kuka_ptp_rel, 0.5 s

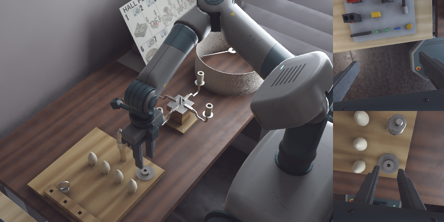R joints 101 24 -109 120 -89 72 94, 481 -63 94, 0 0 -100, -1 -100 0, 38. L joints 8 116 8 118 121 -92 28, 388 489 358, 0 0 -100, 0 -100 0, 128. Torso joints 638. Base. Camera -60 542 1127, 42 -56 -71, -79 -61 0

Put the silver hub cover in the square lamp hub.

R: PTP_REL {A1 -3.91, A2 -0.91, A3 -3.27, A4 -1.36, A5 -5.29, A6 -2.73, A7 0.94}
L: PTP_REL {A1 0.05, A2 0.04, A3 0.03, A4 -0.05, A5 0.07, A6 -0.07, A7 -0.03}
